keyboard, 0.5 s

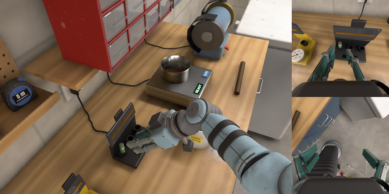R 706 407 815, 0 100 0, 95 0 31, 120. L -46 537 377, -66 71 24, 35 0 94, 32. Camera 653, -3 70 72, 100 5 0

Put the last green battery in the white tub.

L> a25 f24 w8 i1 q1 j1
